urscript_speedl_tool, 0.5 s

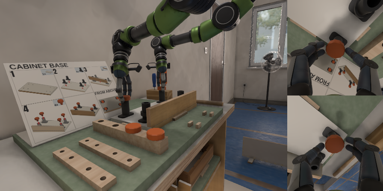R 95 123 897, -1 99 15, -6 -15 99, 54, tips 0 -36 146, 12 35 147, -12 35 147. L -89 123 672, 3 99 15, -19 15 -97, 52, tips 0 35 145, 12 -34 146, -12 -34 146. Base. Camera 1077, -1 18 98, 100 6 0

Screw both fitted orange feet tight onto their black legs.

speedl(in_tool([-0.002, 0.002, 0.001, 0.00, 0.27, -1.95]), a=5) # right
rq_move(146) # right
set_thumb([0.000, 0.000, 0.000]) # right
set_index([0.000, 0.000, 0.000]) # right
set_middle([0.000, 0.000, 0.000]) # right
speedl(in_tool([0.002, 0.000, 0.000, 0.00, -0.27, -1.96]), a=5) # left
rq_move(148) # left
set_thumb([0.000, 0.002, 0.002]) # left
set_index([0.000, 0.000, 0.000]) # left
set_middle([0.000, 0.000, 0.000]) # left
set_base([0.000, 0.000, 0.000])
